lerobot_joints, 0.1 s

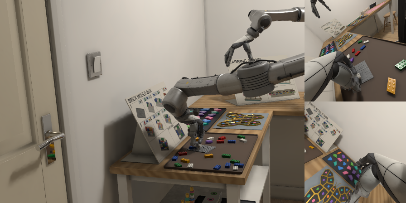R joints 35 103 -27 112 -93 58 -149, 526 -421 297, 0 0 -100, 100 0 0, 104, tips 9 -10 133, 25 112 135, 7 113 135, -11 113 131. L joints 71 29 -69 56 117 -74 -77, 687 80 31, -9 0 -100, 33 94 -3, 1, tips 18 -38 122, 19 -63 124, 7 -47 75, -11 -44 67. Torso joints 722. Camera 469 1637 528, 24 -95 -19, -97 -23 -6
{"right_j1.pos": 34.9, "right_j2.pos": 103.2, "right_j3.pos": -27.4, "right_j4.pos": 112.3, "right_j5.pos": -92.5, "right_j6.pos": 58.0, "right_j7.pos": -149.3, "right_grip.pos": 100, "right_thumb_x.pos": 8.8, "right_thumb_y.pos": -10.0, "right_thumb_z.pos": 133.1, "right_index_x.pos": 24.9, "right_index_y.pos": 112.3, "right_index_z.pos": 134.9, "right_middle_x.pos": 6.5, "right_middle_y.pos": 112.7, "right_middle_z.pos": 135.3, "right_ring_x.pos": -11.4, "right_ring_y.pos": 113.1, "right_ring_z.pos": 131.3, "left_j1.pos": 70.7, "left_j2.pos": 29.2, "left_j3.pos": -69.3, "left_j4.pos": 56.3, "left_j5.pos": 117.5, "left_j6.pos": -74.3, "left_j7.pos": -77.2, "left_grip.pos": 1, "left_thumb_x.pos": 17.6, "left_thumb_y.pos": -37.9, "left_thumb_z.pos": 122.3, "left_index_x.pos": 19.2, "left_index_y.pos": -63.5, "left_index_z.pos": 124.1, "left_middle_x.pos": 7.2, "left_middle_y.pos": -47.3, "left_middle_z.pos": 75.2, "left_ring_x.pos": -10.6, "left_ring_y.pos": -44.3, "left_ring_z.pos": 67.0, "t1.pos": 722.0}

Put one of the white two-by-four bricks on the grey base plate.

{"right_j1.pos": 34.9, "right_j2.pos": 103.2, "right_j3.pos": -27.4, "right_j4.pos": 112.3, "right_j5.pos": -92.5, "right_j6.pos": 58.0, "right_j7.pos": -149.3, "right_grip.pos": 100, "right_thumb_x.pos": 8.8, "right_thumb_y.pos": -9.9, "right_thumb_z.pos": 133.1, "right_index_x.pos": 24.9, "right_index_y.pos": 112.2, "right_index_z.pos": 134.9, "right_middle_x.pos": 6.5, "right_middle_y.pos": 112.7, "right_middle_z.pos": 135.4, "right_ring_x.pos": -11.4, "right_ring_y.pos": 113.0, "right_ring_z.pos": 131.4, "left_j1.pos": 71.4, "left_j2.pos": 29.4, "left_j3.pos": -71.6, "left_j4.pos": 58.8, "left_j5.pos": 115.0, "left_j6.pos": -72.4, "left_j7.pos": -72.3, "left_grip.pos": 0, "left_thumb_x.pos": 17.6, "left_thumb_y.pos": -40.9, "left_thumb_z.pos": 121.3, "left_index_x.pos": 19.2, "left_index_y.pos": -60.5, "left_index_z.pos": 122.1, "left_middle_x.pos": 7.2, "left_middle_y.pos": -47.3, "left_middle_z.pos": 76.5, "left_ring_x.pos": -10.6, "left_ring_y.pos": -44.3, "left_ring_z.pos": 67.1, "t1.pos": 722.0}
